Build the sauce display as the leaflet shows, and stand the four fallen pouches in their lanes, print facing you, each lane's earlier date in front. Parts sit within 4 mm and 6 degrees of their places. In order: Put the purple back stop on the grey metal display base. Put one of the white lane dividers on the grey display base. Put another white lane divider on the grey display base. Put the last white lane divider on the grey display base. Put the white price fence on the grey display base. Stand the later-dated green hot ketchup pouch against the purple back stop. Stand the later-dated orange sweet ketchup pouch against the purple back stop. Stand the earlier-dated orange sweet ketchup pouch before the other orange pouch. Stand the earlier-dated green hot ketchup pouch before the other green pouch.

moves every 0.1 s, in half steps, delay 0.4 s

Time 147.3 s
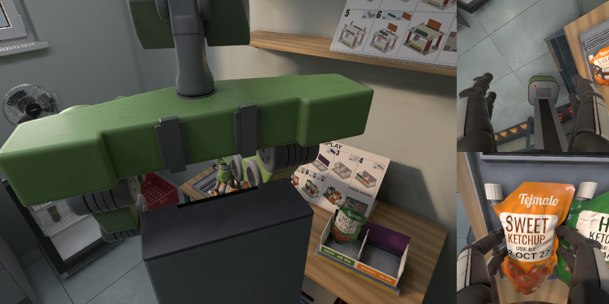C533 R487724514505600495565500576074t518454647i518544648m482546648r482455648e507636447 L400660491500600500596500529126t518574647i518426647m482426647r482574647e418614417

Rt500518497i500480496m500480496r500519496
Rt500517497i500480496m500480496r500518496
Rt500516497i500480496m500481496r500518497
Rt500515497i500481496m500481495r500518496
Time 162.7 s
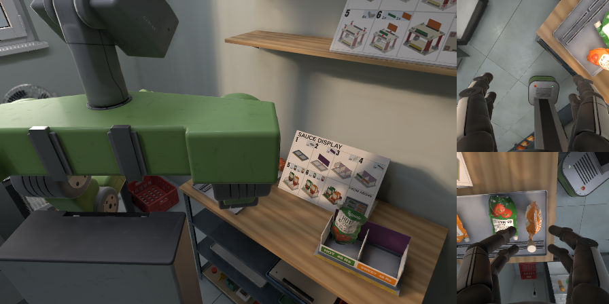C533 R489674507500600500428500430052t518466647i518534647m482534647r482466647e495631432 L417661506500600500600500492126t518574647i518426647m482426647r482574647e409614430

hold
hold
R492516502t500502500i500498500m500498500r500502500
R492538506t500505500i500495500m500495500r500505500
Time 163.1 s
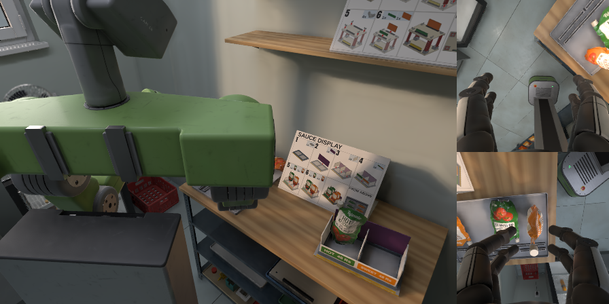C533 R491674506500600500427500431052t518466647i518534647m482534647r482466647e495631431 L419660506500600500600500491126t518574647i518426647m482426647r482574647e408614431

R494558504r500505500
R500566500t500505500i500495500m500495500r500505500
R502564496t500505500i500495500m500495500r500505500
R502550498502502500500t500505500i500495500m500495500r500505500
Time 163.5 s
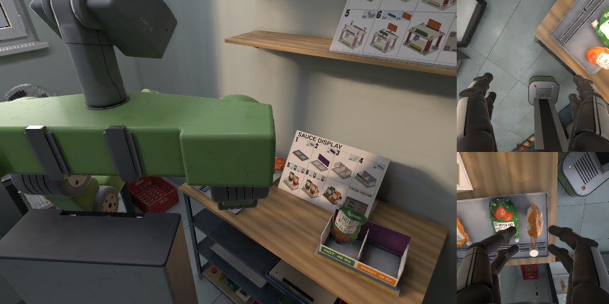C533 R490677506500600500427500431050t518467647i518533647m482533647r482467647e495631431 L418660506500600500600500491126t518574647i518426647m482426647r482574647e408614431

R500538498t500505500i500495500m500495500r500505500
R500530496t500505500i500495500m500495500r500505500
R500518496t500505500i500495500m500495500r500505500
Rt500505500i500495500m500495500r500505500
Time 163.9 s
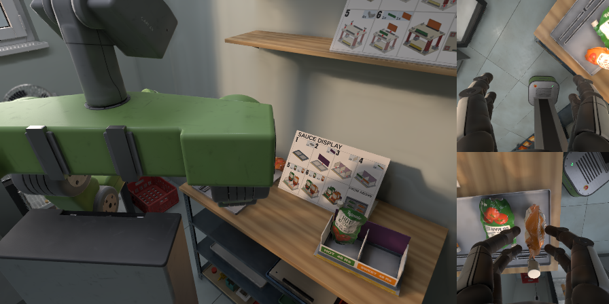C533 R490690507500600499427500431037t518474647i518527647m482527647r482473647e494634430 L419660506500600500600500491126t518574647i518426647m482426647r482574647e408614431

Rt500505500i500495500m500494500r500505500
Rt500506500i500494500m500494500r500505500
Rt500506500m500493500r500506500
Rt500507499i500494499m500493499
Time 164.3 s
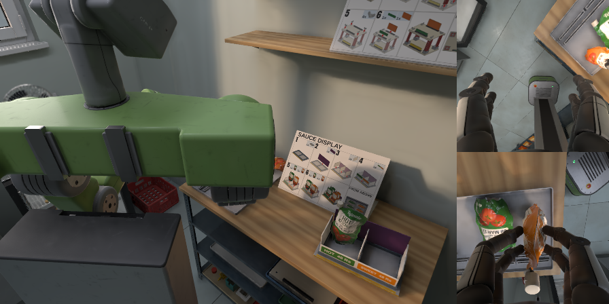C533 R489695507500600500427500432028t518479647i518523647m482523647r482478647e494635430 L418660506500600500600500491126t518574647i518426647m482426647r482574647e408614431

Rt500507499i500498499m500492499r500502499
Rt500503499i500497499m500495498r500503499
Rt500508497i500488496m500487495r500512496
Rt500514494i500478492m500479491r500521492
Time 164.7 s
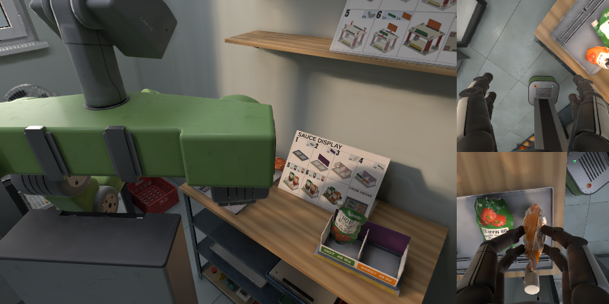C533 R489695508500600501427500432022t518483648i518521647m482520648r482480647e494635430 L418660506500600500600500491126t518574647i518426647m482426647r482574647e408614431

Rt500518492i500474489m500474488r500526489
hold
hold
Ri500482492r500518492
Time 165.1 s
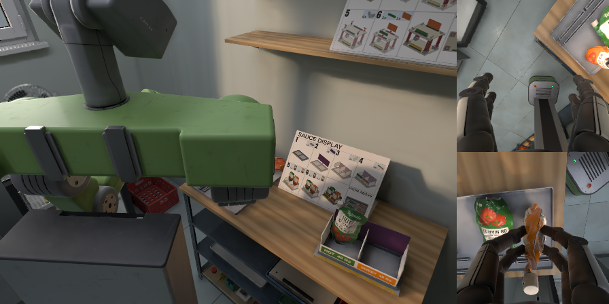C533 R489695507500600501427500432017t519486647i518519646m482517647r482482646e494635430 L418660506500600500600500491126t518574647i518426647m482426647r482574647e408614431

hold
Rm500482492
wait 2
Rt499512494
hold
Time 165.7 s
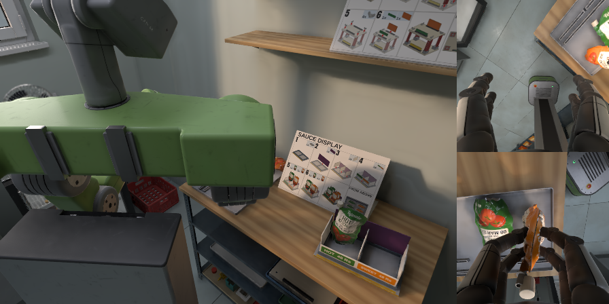C533 R490696507500600500427500432003t519492645i518511644m482509644r482490644e494636430 L418660506500600500600500491126t518574647i518426647m482426647r482574647e408614431

R500498496
R500486496t500512495r500517492
R502472496
R504456494i500481492m500482491
R511440491r500518491
R525434475t499512494
R544432458502500500500i500480491m500482491
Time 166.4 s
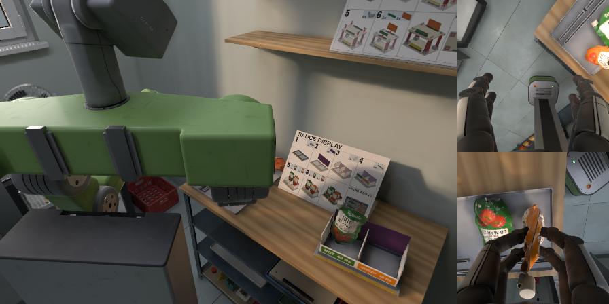C533 R490695507500600500427500432003t519492644i518512644m482509645r482490644e494636429 L418660506500600500600500491126t518574647i518426647m482426647r482574647e408614431

R563442443504498500500
R576452434508498498500
R582466426510496499500t500513494m500482491
R582474424510496497500r500519491
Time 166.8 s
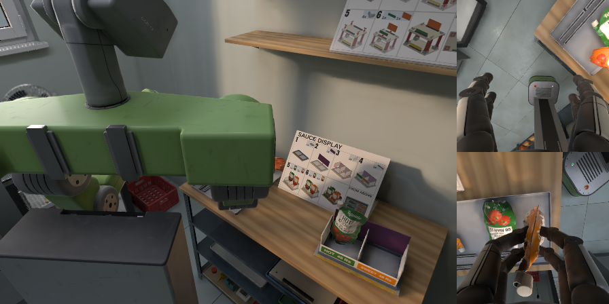C533 R492685505500600501427501432004t519492645i518512645m482508645r482490644e496636428 L418660506500600500600500491126t518574647i518426647m482426647r482574647e408614431

R582480424510496495500
R582482424510496495500t499512494m500481490
R584482424506496494500i500480490
R584482424504496492500
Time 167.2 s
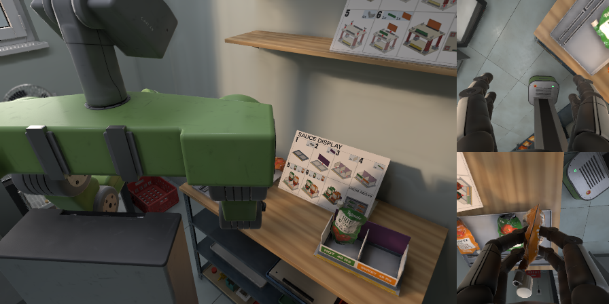C533 R507676492500600507428505431003t519493645i518511645m482508645r482490644e502642416 L419660506500600500600500491126t518574647i518426647m482426647r482574647e408614431

R582482424504496492500
R582482424502496492500r500520491
R584482424500496492500
R584482424498496492500
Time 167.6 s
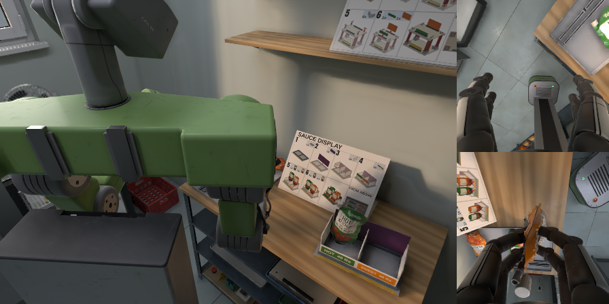C533 R524672477503599515430513430002t519493645i518512645m482508645r482490645e507647401 L419660506500600500600500491126t518574647i518426647m482426647r482574647e408614431

R584482426498496492500t499513494r500520490
R584484426499498490500
R584486426497498490500
R584486428496496492500i500479491
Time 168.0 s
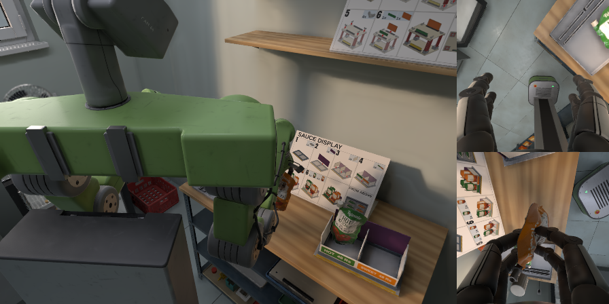C533 R542669462507598518433518428002t519493645i518512645m482508645r482490646e510647390 L419660506500600500600500491126t518574647i518426647m482426647r482574647e408614431

R586488430494496492500i500479490r500521489
R586492430494496492500
R588492430494498492500m500481491
R588492430494498494500
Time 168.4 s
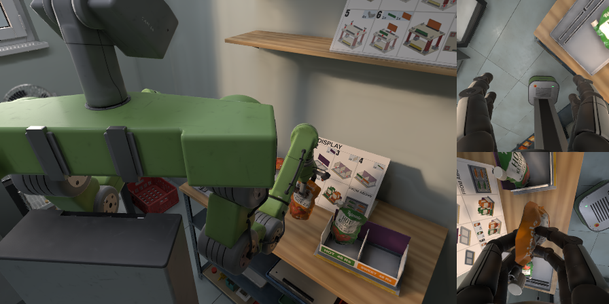C533 R560667447512598518436521426002t519493645i518512645m482507645r482490646e512646384 L419660506500600500600500491126t518574647i518426647m482426647r482574647e408614431

R586492432494496494500
R588494434492496496500m500481490
R589496437492498496500
R591496439492498498500
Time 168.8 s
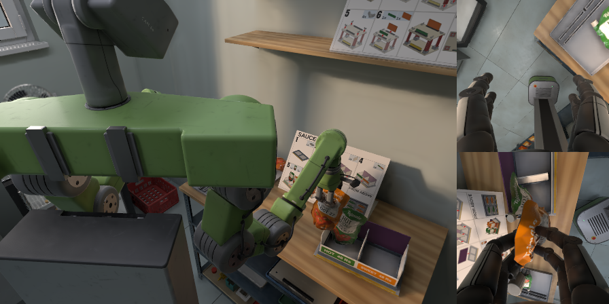C533 R579665433516598515439522424002t519493645i518511646m482507645r482490646e517644381 L419660506500600500600500491126t518574647i518426647m482426647r482574647e408614431

R593494445492496500500
R596494455494496504500
R593494479491498510500
R584494504491498516500
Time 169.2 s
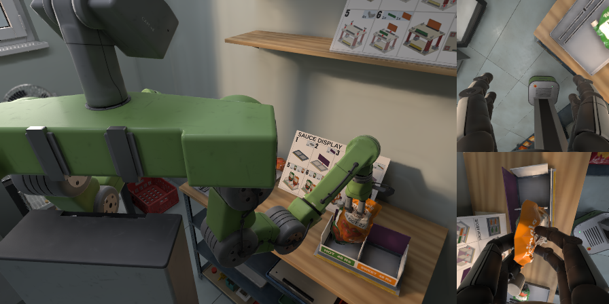C533 R598665420518598511441519421002t519494645i518511646m482507645r482490646e527641380 L419660506500600500600500491126t518574647i518426647m482426647r482574647e408614431

R569496526491500518500
R550502533493500516500
R529508528495500510500
R511510515500500504500
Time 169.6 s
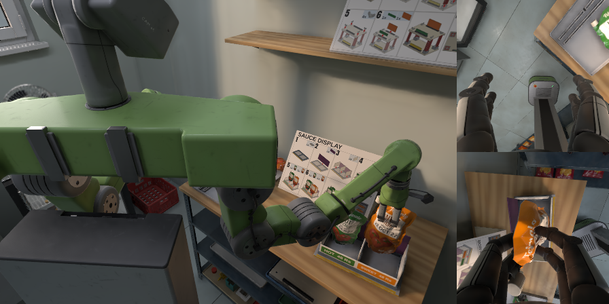C533 R618666411513599506443512419002t519494645i518511646m482507645r482490646e543634382 L419660506500600500600500491126t518574647i518426647m482426647r482574647e408614431

R500506506
Re500470504
R496494500500500500500
hold
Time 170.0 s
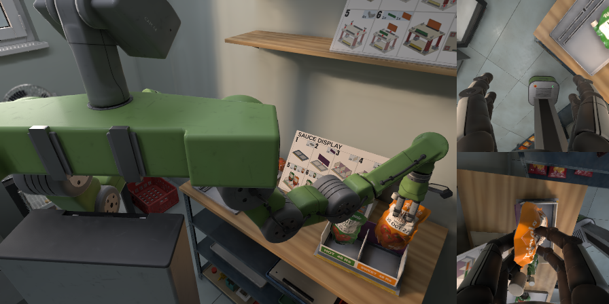C533 R630668416500600500442500418002t519494645i518512646m482507645r482490646e559622389 L419660506500600500600500491126t518574647i518426647m482426647r482574647e408614431

Rt499513493e496470500
Rm500480489r500520490e494472500
Re496480500
hold
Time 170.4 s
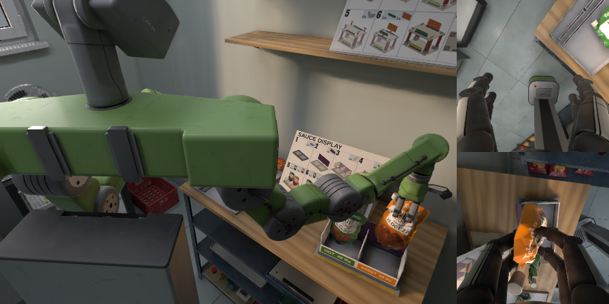C533 R630669417500600500442500418002t519493645i518512646m482508646r482490646e560622389 L419660506500600500600500491126t518574647i518426647m482426647r482574647e408614431

hold
hold
hold
R496494498
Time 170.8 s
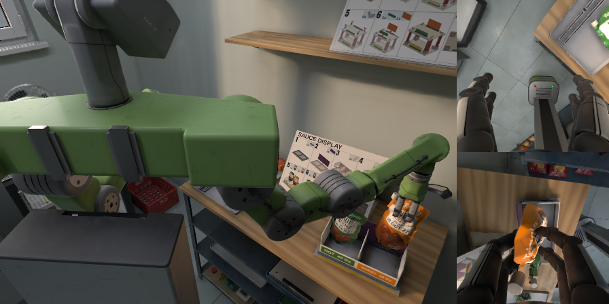C533 R630669417500600500442500418002t519493645i518512646m482508646r482491645e559619389 L419660506500600500600500491126t518574647i518426647m482426647r482574647e408614431

R494492498t499514493
hold
hold
hold
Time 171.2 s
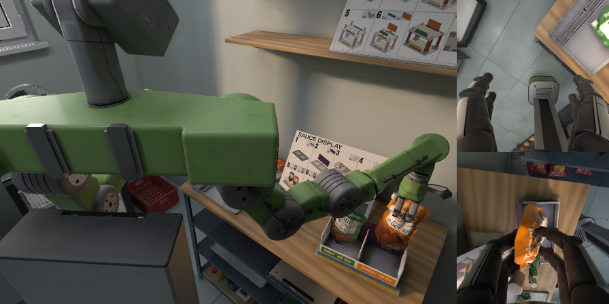C533 R630669417500600500442500418003t519493645i518512645m482508646r482491645e559619389 L419660506500600500600500491126t518574647i518426647m482426647r482574647e408614431

hold
hold
hold
hold
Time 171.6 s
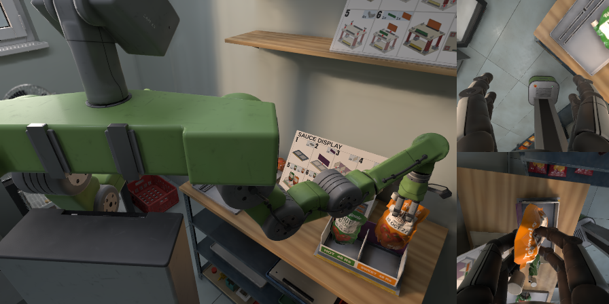C533 R630669417500600500442500418003t519493646i518511645m482508646r482491645e559619389 L419660506500600500600500491126t518574647i518426647m482426647r482574647e408614431

hold
hold
R496494498
hold
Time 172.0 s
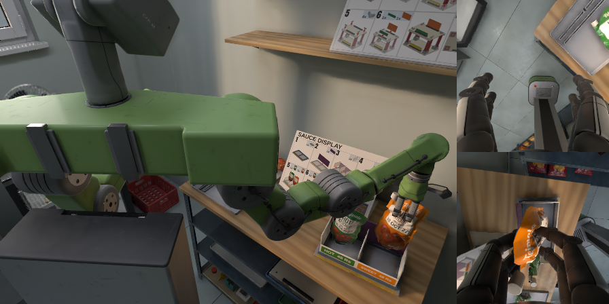C533 R630669417500600500442500418002t519492646i518511645m482508646r482491645e559619389 L419660506500600500600500491126t518574647i518426647m482426647r482574647e408614431

hold
hold
hold
hold
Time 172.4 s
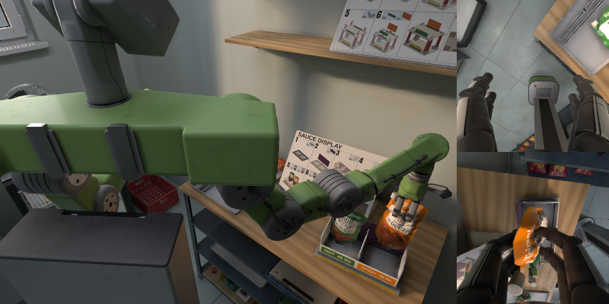C533 R630669417500600500442500418002t519492646i518510645m482508646r482491645e559619389 L419660506500600500600500491126t518574647i518426647m482426647r482574647e408614431

hold
hold
R494508498
R492524498
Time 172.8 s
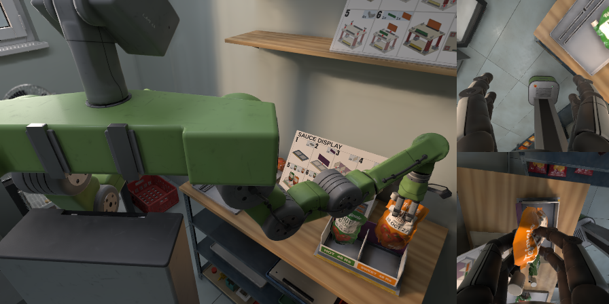C533 R630669417500600500442500418002t519492646i518510645m482508646r482490645e559619389 L419660506500600500600500491126t518574647i518426647m482426647r482574647e408614431

R494540502
R498548504500500498500
R501552510
R505550512
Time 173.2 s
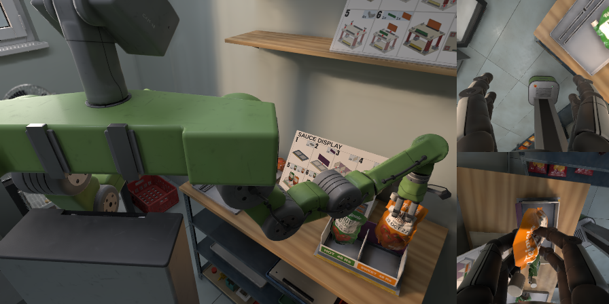C533 R630670417500600500442500418002t519492646i518510645m482508646r482491645e559619389 L419660506500600500600500491126t518574647i518426647m482426647r482574647e408614431

R507546510
R504544506
R498534502t499516492
R496526498
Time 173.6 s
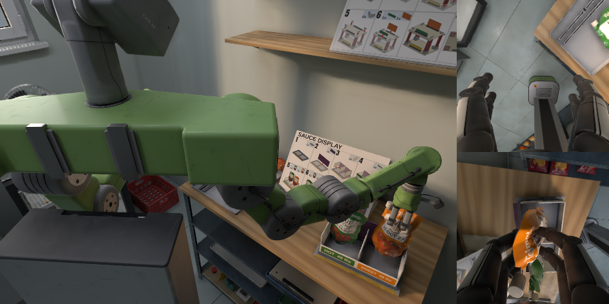C533 R630682419500600500442500418002t519492646i518510644m482508646r482491645e558624389 L419660506500600500600500491126t518574647i518426647m482426647r482574647e408614431

R496520496
R494518494r500520490
R496508496
hold
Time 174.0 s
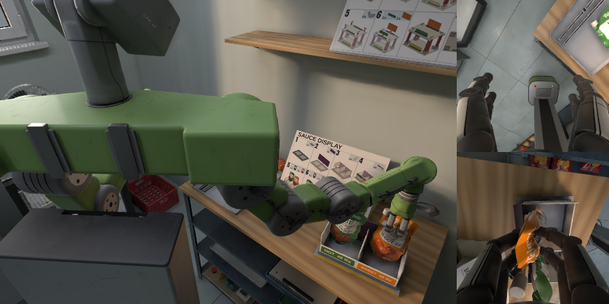C533 R631691421500600500442500418002t519492646i518509644m482509646r482491645e560626391 L419660506500600500600500491126t518574647i518426647m482426647r482574647e408614431

hold
Rm500478488
hold
hold
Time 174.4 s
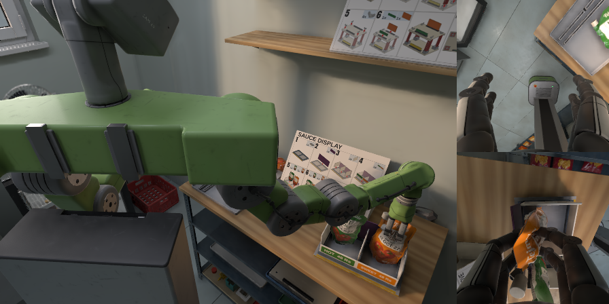C533 R631694420501600500442500418002t519492646i518510644m482509646r482491645e559628390 L419660506500600500600500491126t518574647i518426647m482426647r482574647e408614431

Ri500480491
hold
hold
hold
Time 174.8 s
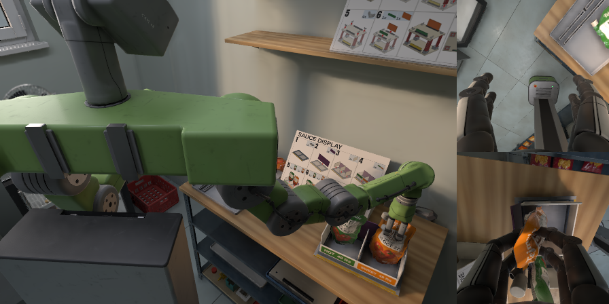C533 R631694420500600500442500418002t519492646i518510644m482509646r482491645e559628390 L419660506500600500600500491126t518574647i518426647m482426647r482574647e408614431

hold
hold
hold
hold
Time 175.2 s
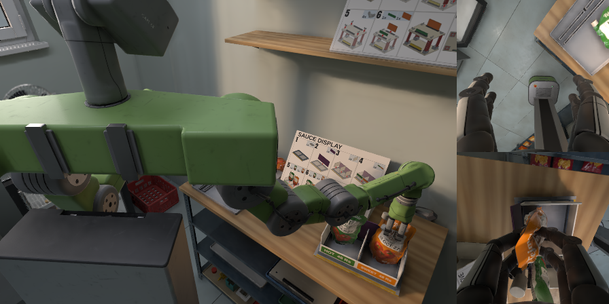C533 R631694420500600500442500418002t519493646i518510645m482509646r482491645e559628390 L419660506500600500600500491126t518574647i518426647m482426647r482574647e408614431

hold
hold
hold
hold
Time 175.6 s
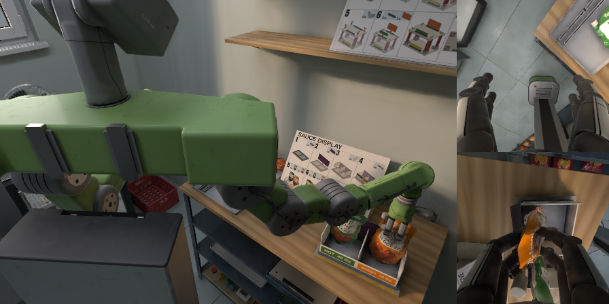C533 R631694420500600500442500418002t519493646i518511645m482509646r482491645e559628390 L419660506500600500600500491126t518574647i518426647m482426647r482574647e408614431

hold
hold
hold
hold
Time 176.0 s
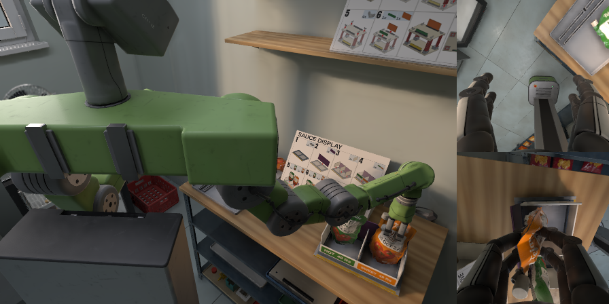C533 R631695420500600500442500418002t519493646i518511645m482509646r482492645e559628390 L419660506500600500600500491126t518574647i518426647m482426647r482574647e408614431

hold
hold
hold
hold
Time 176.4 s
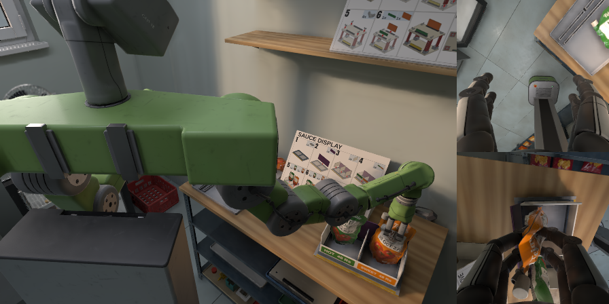C533 R631695420501600500442500418002t519493646i518512646m482509646r482492645e559628390 L419660506500600500600500491126t518574647i518426647m482426647r482574647e408614431

hold
hold
hold
hold
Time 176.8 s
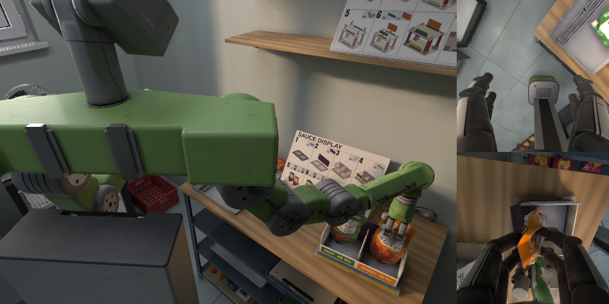C533 R631695420501600500442500418002t519493646i518511645m482509646r482492645e559628390 L419660506500600500600500491126t518574647i518426647m482426647r482574647e408614431

hold
hold
hold
hold
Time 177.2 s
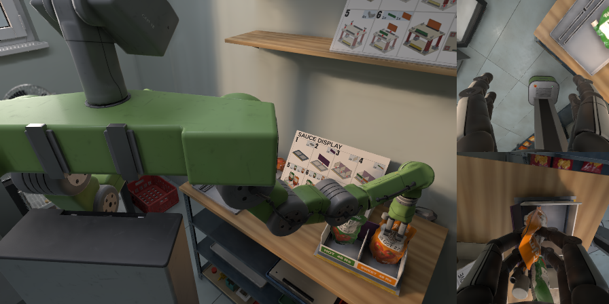C533 R631695420500600500442500418002t519493646i518511645m482509646r482492645e559628390 L419660506500600500600500491126t518574647i518426647m482426647r482574647e408614431

hold
hold
hold
hold
hold
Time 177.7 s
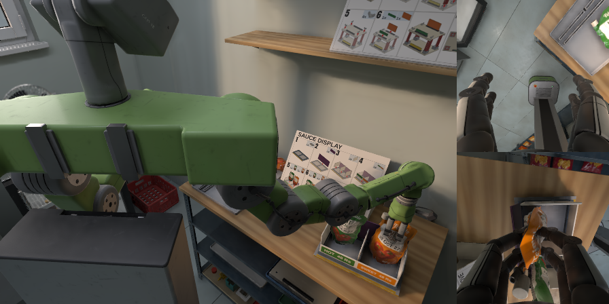C533 R631695420500600500442500418002t519493646i518511645m482509646r482492645e559628390 L419660506500600500600500491126t518574647i518426647m482426647r482574647e408614431

hold
hold
hold
Ri500477489
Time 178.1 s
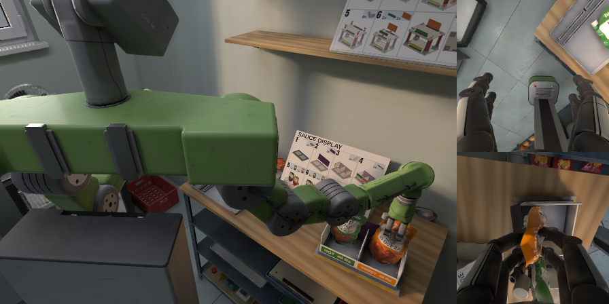C533 R631695420500600500442500418002t519495645i518512646m482509647r482492645e559628390 L419660506500600500600500491126t518574647i518426647m482426647r482574647e408614431

hold
hold
hold
hold
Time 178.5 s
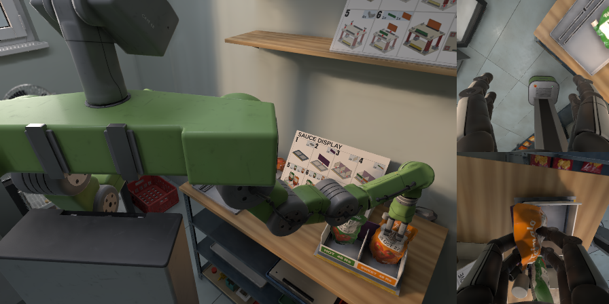C533 R631694420501600500442500418001t519495645i518512646m482509647r482492645e559628390 L419660506500600500600500491126t518574647i518426647m482426647r482574647e408614431

hold
hold
hold
hold
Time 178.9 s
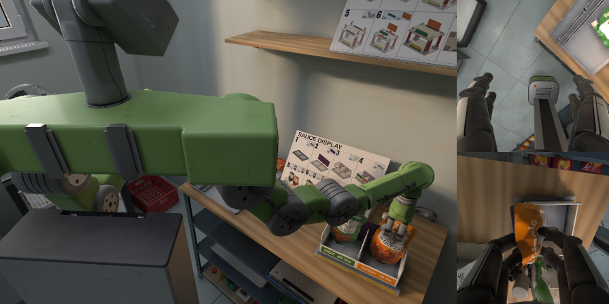C533 R631695420501600500442500418001t519496644i518512646m482509647r482492645e559628390 L419660506500600500600500491126t518574647i518426647m482426647r482574647e408614431

hold
hold
hold
hold
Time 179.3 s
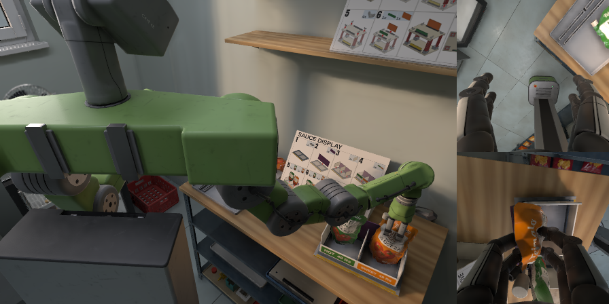C533 R631694420501600500442500418001t519496644i518513647m482509647r482492645e559628390 L419660506500600500600500491126t518574647i518426647m482426647r482574647e408614431

hold
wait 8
R496500498
R496504498t500505497i500486494m500487493r500510495
Rt499478504i500515503m500516502r500482504
